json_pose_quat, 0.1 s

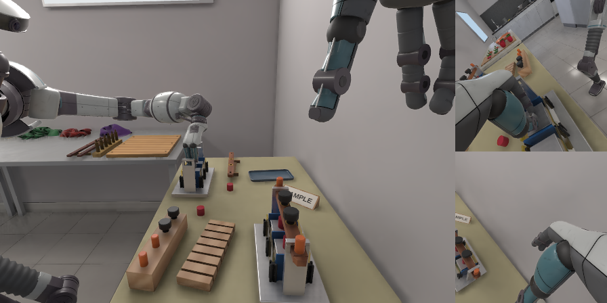R 679 -612 430, 0 0 -100, 100 0 0, 119, tips 21 -14 152, 30 130 154, 6 130 155. L 645 106 96, -1 -4 -100, 42 91 -4, 1, tips 21 -44 153, 24 -74 155, 9 -55 79. Base. Camera 446 -784 461, 35 88 -32, 93 -37 -2
{"right": {"position": [0.679, -0.612, 0.430], "rotation": [0.000, -0.707, -0.707, 0.000], "gripper": 0.119, "thumb": [0.021, -0.014, 0.152], "index": [0.030, 0.130, 0.154], "middle": [0.006, 0.130, 0.155]}, "left": {"position": [0.645, 0.106, 0.096], "rotation": [0.001, 0.213, 0.977, -0.019], "gripper": 0.001, "thumb": [0.021, -0.044, 0.153], "index": [0.024, -0.074, 0.155], "middle": [0.009, -0.055, 0.079]}, "base": [0.000, 0.000, 0.000]}

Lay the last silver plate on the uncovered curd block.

{"left": {"thumb": [0.021, -0.043, 0.153], "index": [0.024, -0.073, 0.155]}}
